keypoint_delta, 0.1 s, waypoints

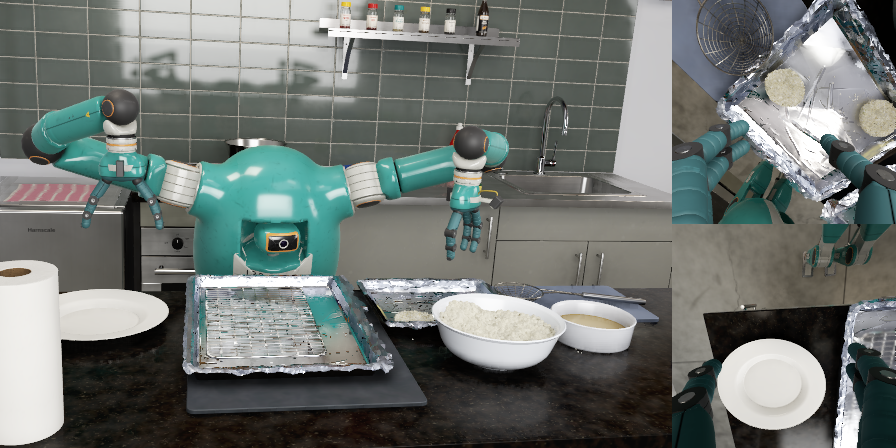R -420 396 1512, 1 100 -1, 99 -1 17, 126, tips 0 -75 146, 12 74 147, -12 74 147. L 298 439 1591, 0 100 0, -56 0 -83, 74, tips 0 47 146, 12 -44 147, -12 -44 147. Camera 565, 1 24 97, 100 -5 0

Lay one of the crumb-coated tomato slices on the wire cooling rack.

R469500493498499502498501502 L520520490505500492496500508t500501500i500497500m500497500
